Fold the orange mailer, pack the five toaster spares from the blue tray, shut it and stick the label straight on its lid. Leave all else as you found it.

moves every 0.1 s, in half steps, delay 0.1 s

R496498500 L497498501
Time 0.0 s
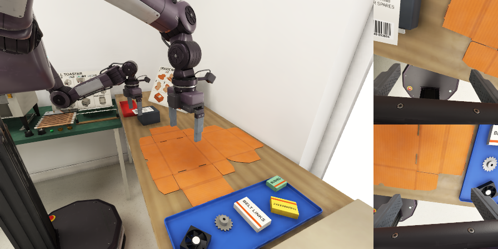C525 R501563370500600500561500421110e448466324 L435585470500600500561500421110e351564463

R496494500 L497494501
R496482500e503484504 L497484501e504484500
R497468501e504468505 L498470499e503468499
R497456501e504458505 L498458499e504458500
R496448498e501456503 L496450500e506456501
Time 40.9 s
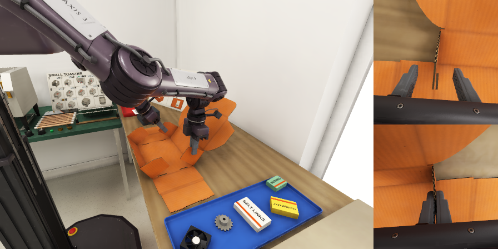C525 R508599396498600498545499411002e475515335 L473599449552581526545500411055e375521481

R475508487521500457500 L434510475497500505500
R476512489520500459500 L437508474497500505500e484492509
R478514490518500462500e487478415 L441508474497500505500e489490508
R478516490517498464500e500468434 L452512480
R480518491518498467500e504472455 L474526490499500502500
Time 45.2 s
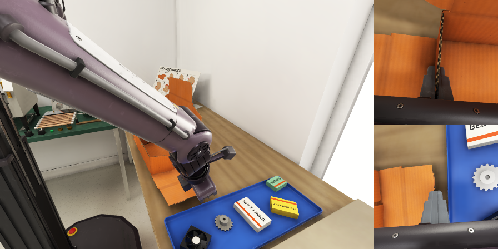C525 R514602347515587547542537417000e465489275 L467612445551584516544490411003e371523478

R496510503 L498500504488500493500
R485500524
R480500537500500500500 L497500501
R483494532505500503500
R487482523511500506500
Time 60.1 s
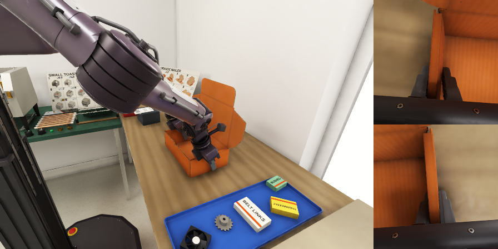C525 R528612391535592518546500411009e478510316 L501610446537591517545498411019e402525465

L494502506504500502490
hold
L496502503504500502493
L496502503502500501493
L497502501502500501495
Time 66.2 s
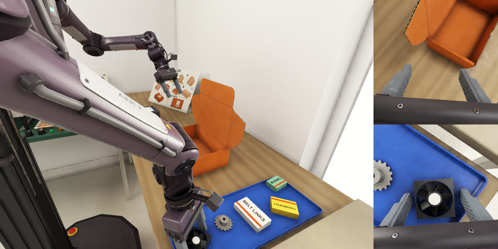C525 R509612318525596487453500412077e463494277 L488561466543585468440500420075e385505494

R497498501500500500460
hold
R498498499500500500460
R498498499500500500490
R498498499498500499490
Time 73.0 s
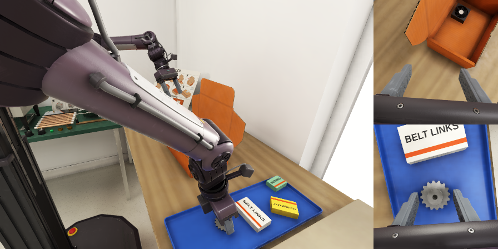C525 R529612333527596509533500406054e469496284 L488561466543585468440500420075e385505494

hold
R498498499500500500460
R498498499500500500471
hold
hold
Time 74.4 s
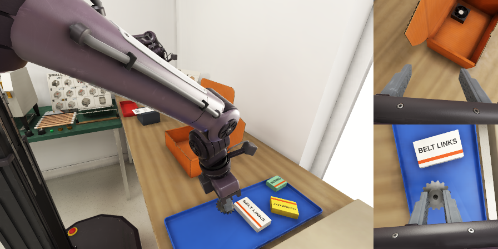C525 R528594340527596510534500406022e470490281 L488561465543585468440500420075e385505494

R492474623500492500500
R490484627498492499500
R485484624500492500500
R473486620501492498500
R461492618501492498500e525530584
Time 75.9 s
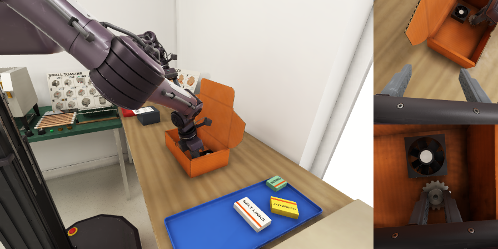C525 R513612400526596513546499411022e478512323 L488561466543584468440500420075e384505494

R499500497
R499492497
R498448499
R500402496e520470477
R508388482e522462469
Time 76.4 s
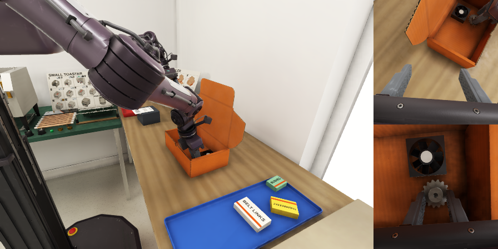C525 R513607400526596513546500411033e478511321 L488561466543584468440500420075e384505494

R517398464500500500540e517464461
R533438431499500502540
R546478404499498502540
R551500391500498500540
R552506389500498500540
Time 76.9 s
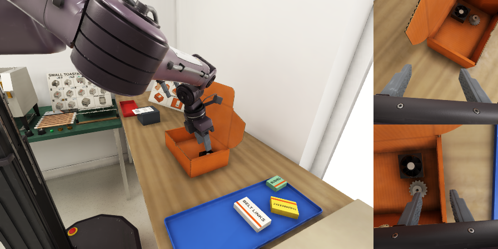C525 R520587386526596513547499412051e481501306 L488561466543584468440500420075e384505494

R549508390500498500540
R548510392500498500535e488468450
R548512392
R548512392500498500500
R545512393
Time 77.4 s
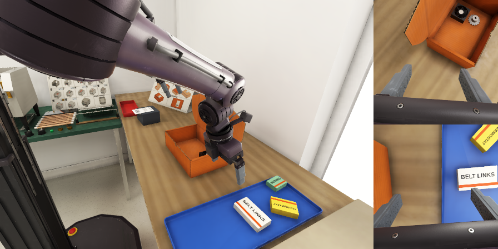C525 R535589356525596514548500412110e477493290 L488561466543585468440500420075e385505494

R543510401
R525506438
R506500481
hold
hold
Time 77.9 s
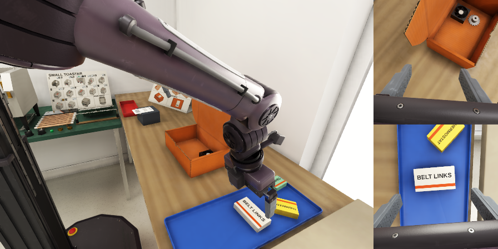C525 R544592336525596514549500413110e474490285 L488561465543585468440500420075e385505494

hold
hold
R496498503
hold
hold
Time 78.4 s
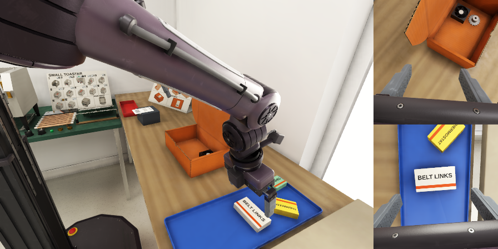C525 R544592336525596514549500413110e474490285 L488561466543585468440500420075e385505494

hold
R512528507
R526560514
R522574514
R515572510
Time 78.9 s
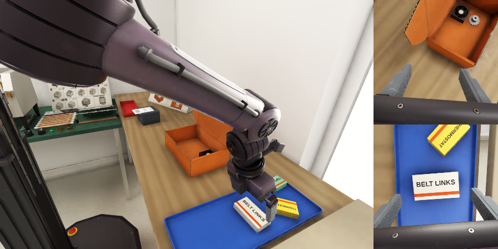C525 R548601339525596514549500413110e476494291 L488561466543585468440500420075e385505494

R504556505
R498536499
R495516497
hold
hold
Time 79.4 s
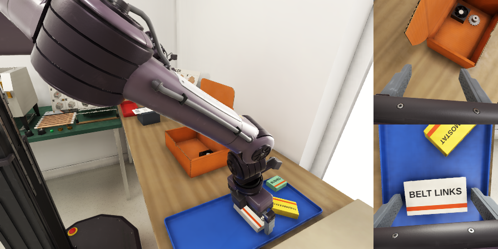C525 R549613339525596514549500413110e478502300 L488561466543585468440500420075e384505494

R500498500500500500460
R499498502500500500460
R497498501500500500460
hold
hold
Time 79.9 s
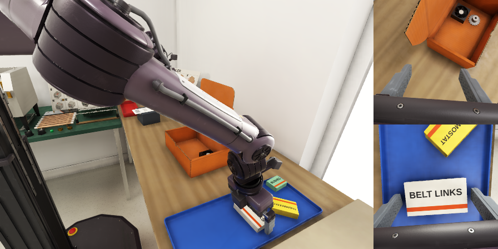C525 R549613339525596514549500413103e478502300 L488561466543585468440500420075e385505494

R498496499500500500460
R497498501500500500490
R497498501501500498490
R497496501501500498490
hold
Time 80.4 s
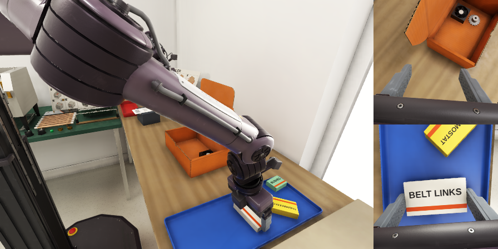C525 R549613339525596514549500413091e477502300 L488561466543585468440500420075e385505494

hold
R498498499
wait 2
R496444503e506470476
R494394511e505446453
R484394541
R472424580499502502500
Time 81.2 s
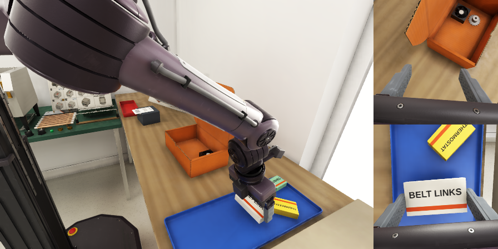C525 R549598341526596514549500413091e478494292 L488561466543585468440500420075e384505494

R469452606
R467474619
R462484623
R460486619e522520569
R458486618501502498500e520518575
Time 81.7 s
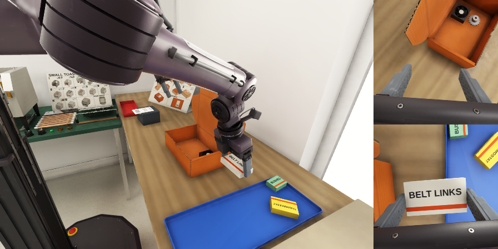C525 R541589368525596513548500412091e481497301 L488561466543585468440500420075e385505494

R456490617e517522582
R453496618e511524588
R453496615e505520594
R451496614500502500500e501516598
R451500614e495514605
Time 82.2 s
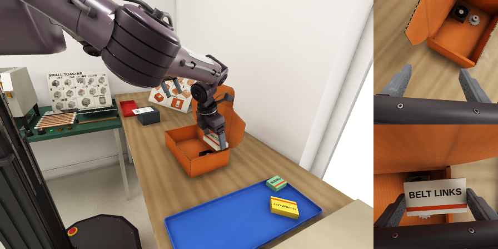C525 R528588402526596513547500412091e485502323 L488561466543584468440500420075e384505494

R452506613e487512607
R456518606e477508604
R468558571e469514586
R482596533e462520568
R493602508e462522557
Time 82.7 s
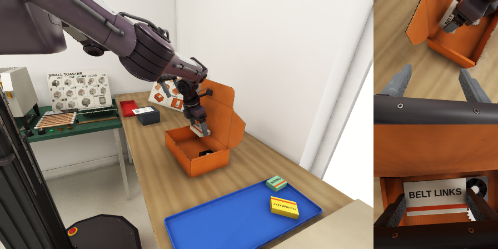C525 R516594430526596512546499411091e479506350 L488561466543584468440500420075e384505494

R499584497503500499514
R501548494503500499511
hold
R498498495
hold
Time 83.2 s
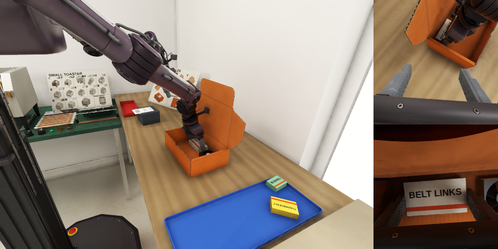C525 R516613432526596513546500411091e472510359 L488561466543584468440500420075e384505494

hold
R499490497
R499446497
R499398493
R507384474e542472448
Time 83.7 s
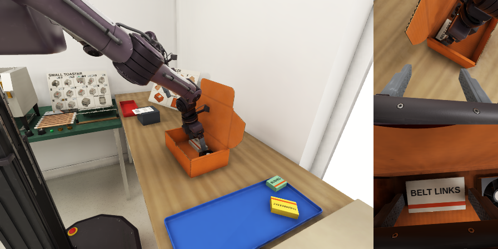C525 R516608432526596513546500411102e475509356 L488561466543584468440500420075e384505494

R517398452500504500480
R530438421499514502500
R543478393499524502500
R545498381499530502500
R546502379500532500500e505494425
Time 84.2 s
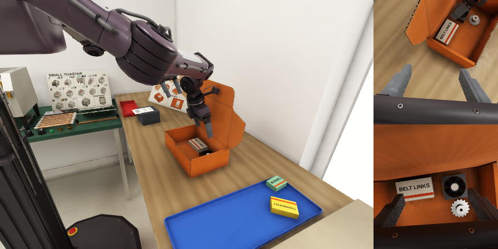C525 R522587416527596511537500407093e483505336 L488561466543584468440500420075e384505494

R546502379500532500500
R546500379500530500500
R548500383498530499500
R552500385498530499500
R555502387500530500500e501482462
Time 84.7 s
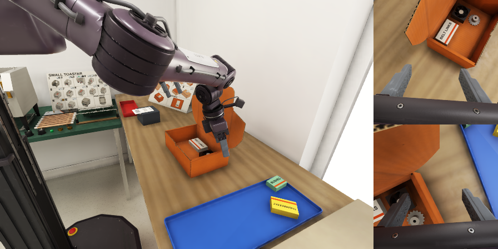C525 R536587383529596502508500400082e482503315 L488561466543584468440500420075e384505494

R561502392500532500500
R574504402500532500500
R583510415500530500500
R582512433500524500500
R580512450499518497500
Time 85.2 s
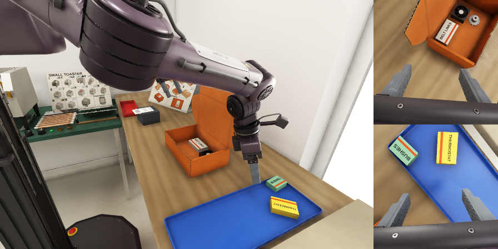C525 R556589355528596494478500402082e483500310 L488561466543585468440500420075e384505494

R563510464499512497500e517498569
R527504483500506500500e508502548
R502500496
hold
hold
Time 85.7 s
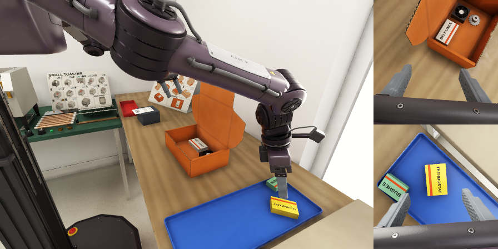C525 R570592347527596491468500405082e486499321 L488561466543585468440500420075e384505494

hold
R496498500
R494498499 L496500498 B501500500
R489498496 L491500495 B503500500
R485498494 L487498495 B506500500
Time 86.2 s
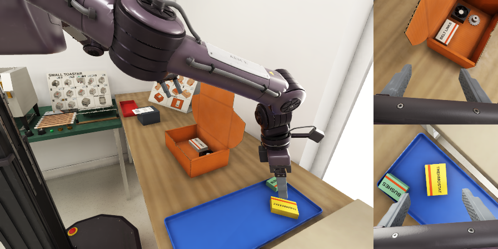C525 R570592347527596491468500405082e486499321 L488561466543584468440500420075e384505494

R483498493 L483498493 B508500500
R480498491 L481500489 B510501500
R477498487 L477500487 B512501500
R474498488 L474498488 B514501500
R470498488 L473498487 B514501500
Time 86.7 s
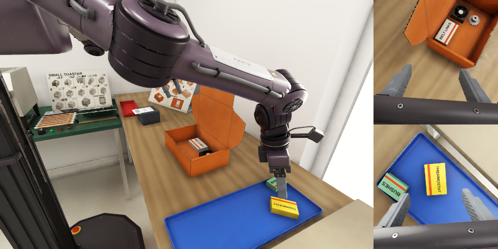C525 R570592346527596491468500405082e488501316 L488561465543585468440500420075e385505497

R471498486 L473498487 B514501500
R472498485 L471498486 B515501500
R471498486 L471498486 B515501500
R474498488 L474500488 B513501500
R476498489 L476500489 B512500500
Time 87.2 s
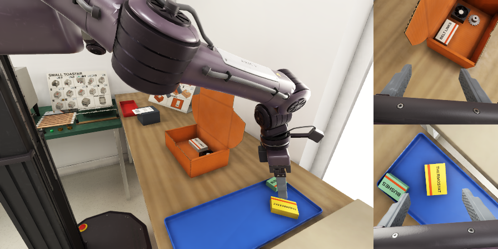C525 R569592347527596491468500405082e491502311 L488561466543585468440500420075e385504502

R478498490 L478498490 B510500500
R482498490 L482498490 B508501500
R486498492 L488498493 B506501500
R491498495 L490500497 B504500500
R496498500
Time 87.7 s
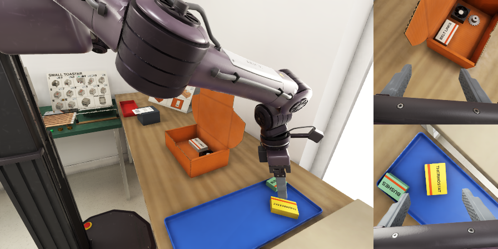C525 R569592347527596491468500405082e493502308 L488561466543585468440500420075e386503505

hold
L497498501
L497498501
hold
hold
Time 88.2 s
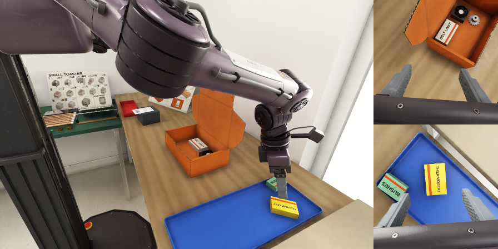C525 R569592347527596491468500405082e494502308 L488561466543585468440500420075e386503505

hold
hold
R516528493500500500484
R530560487500502500500
R526574489
R517574493499502497500
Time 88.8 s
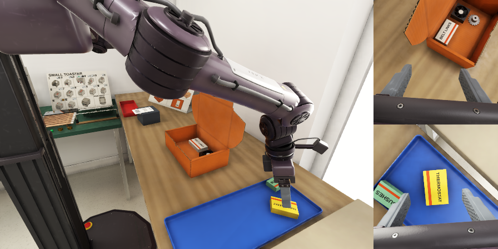C525 R574601345526596491467500406082e495504313 L488561466543585468440500420075e386503505

R507556495
R497536496
R495516497
hold
hold
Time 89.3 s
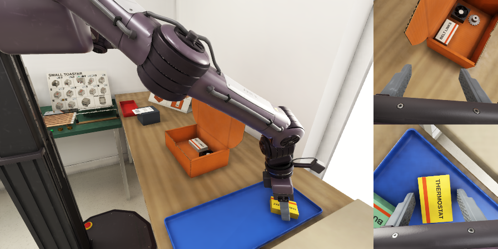C525 R576613344528596490467500406066e496508323 L488561466543585468440500420075e386503505

R498498499500500500460
R497498501500500500460
R497498501500500500460
R496498498500500500460
R496496498500500500460
R496496498500500500490
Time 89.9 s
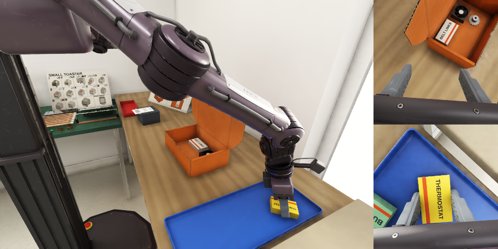C525 R576613344527596490467500406045e496508324 L488561466543584468440500420075e386503505

R497498501500500500490
R497498501500500500490
hold
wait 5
R496496498
hold
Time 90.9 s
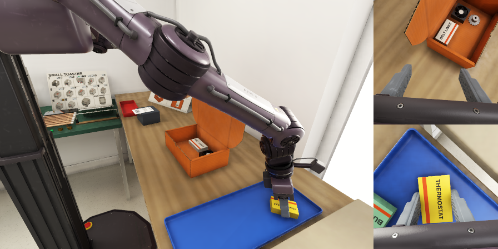C525 R576613344527596490467500406045e496508324 L488561466543585468440500420075e386503505

hold
hold
R496448500
R492402502
R467398514500492500500e492468427
R437416532500482500500
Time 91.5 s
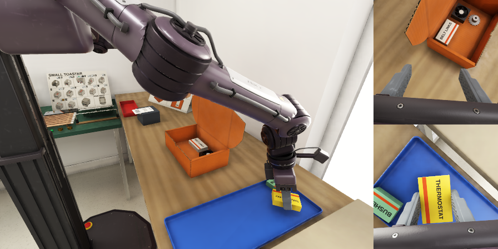C525 R575602344528596490467500406045e495505315 L488561466543584468440500420075e386503505

R414444544500474500500
R402466554500470500500
R394482560500470500500
R393488562501468503500
R394494565501468503500
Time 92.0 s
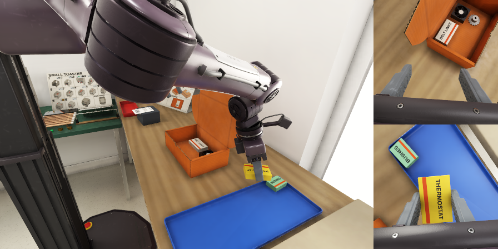C525 R552588357530595497490500401045e489501299 L488561466543584468440500420075e386503505

R399496568500468500500e492506498
R403498572500468500500e499512511
R410498581500468500500e501522523
R420500591500468500500e506532542
R434500600500470500500
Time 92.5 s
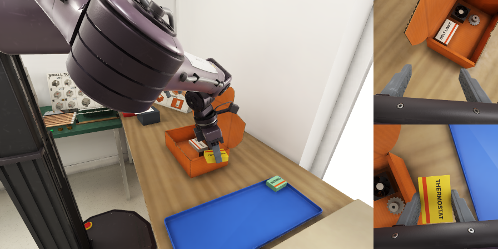C525 R525587376529596506521500402045e486504300 L488561466543585468440500420075e386503505

R442500605502470501500
R446500607502472501500
R446508603500482500500
R451524594e502534588
R465560563e500520562
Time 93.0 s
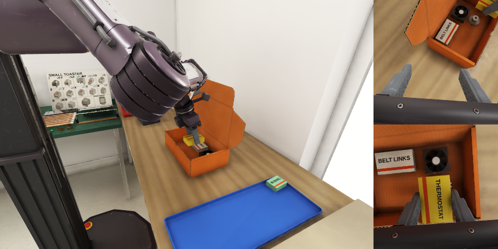C525 R508589405526596513545500411045e488515319 L488561466543584468440500420075e386503505

R482594529e498510533
R494596506
R502580496503498499514
R500548496503498499511
hold
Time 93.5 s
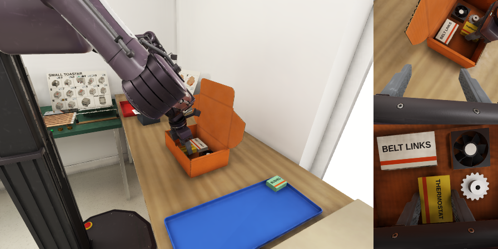C525 R504610415526596513546500411045e487519330 L488561466543584468440500420075e386503505

hold
R500498496
hold
R499494497
R499446497
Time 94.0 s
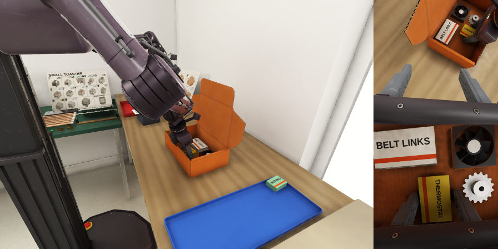C525 R504612415526596514546500411056e487519330 L488561466543584468440500420075e386503505

R500392496e505492482
R513382473e506486472
R527400442500500500522e507478454
R544442408501500498500e507464421
R557482383500500496500e499448397
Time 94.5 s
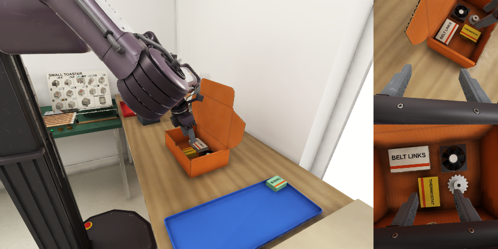C525 R507589409526595514546501411056e488515321 L488561466543584468440500420075e386503505

R564500375501498494500e491438392
R567502377503498495500e484434400
R577502389503498495500e485438423
R592498402503498495500
R605500416503498495500
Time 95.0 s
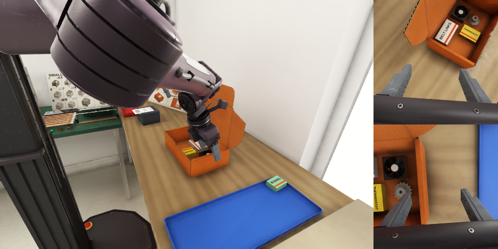C525 R528587374531594517547500412078e485496292 L488561466543584468440500420075e386503505

R615500431503500495500
R624504461504500493500
R628512491504498493500
R628516516
R622516531500500496500e554526598
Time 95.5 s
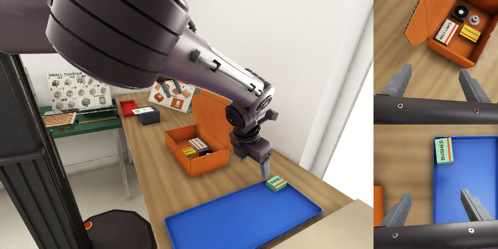C525 R563590363535591520549500413078e491498301 L488561465543585468440500420075e386503505

R575508525500500496500
R522500510
hold
hold
R497498501
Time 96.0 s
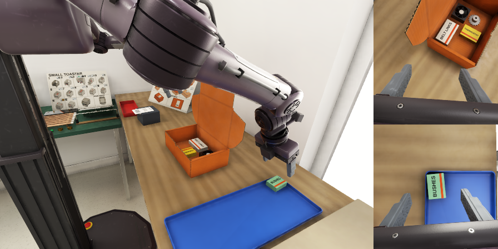C525 R577592367537591520549500413078e496500309 L488561466543584468440500420075e386503505

hold
R506512506500500500475
R521536512500498500500
R527556513
R520564509500498500500
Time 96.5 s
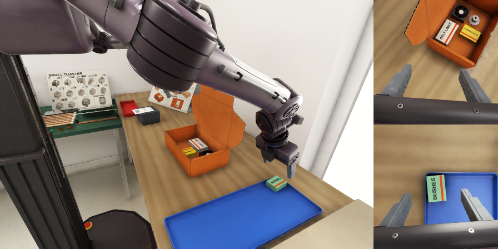C525 R579596368537591521549500413078e497501313 L488561466543585468440500420075e386503505

R511556504
R504542502
R498524499
R497508496
R499500493
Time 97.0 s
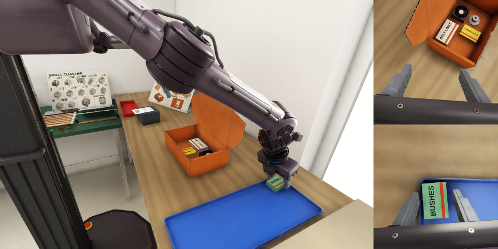C525 R583609370536591521550500413053e498506329 L488561466543585468440500420075e386503505

R502498488
R504498484
R506498485
R504498489
R500502491
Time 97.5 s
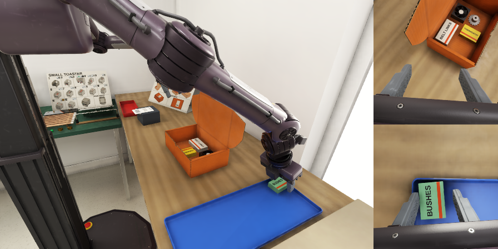C525 R585610366537591521550500413053e499506331 L488561466543585468440500420075e386503505

R497506494
R496506498
R496504500
hold
hold
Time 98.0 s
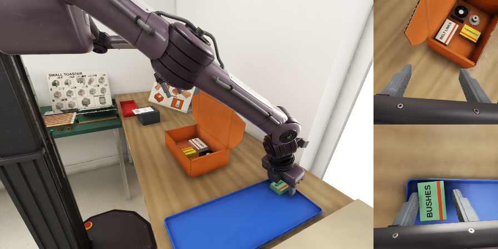C525 R585612366536591521550500413053e499506335 L488561466543584468440500420075e386503505

R495496497500500500460
R495496497500500500460
R496494500500500500460
hold
R494496499500500500460
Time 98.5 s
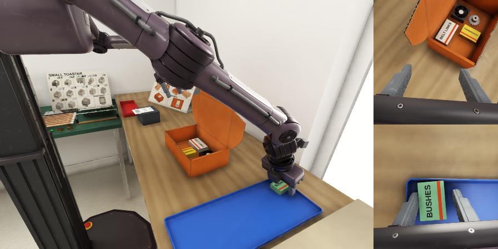C525 R585612366536591521550500413041e499506336 L488561466543584468440500420075e386503505

R494496499500500500490
R494496499500500500490
R494496499500500500490
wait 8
R492468498
R492438498
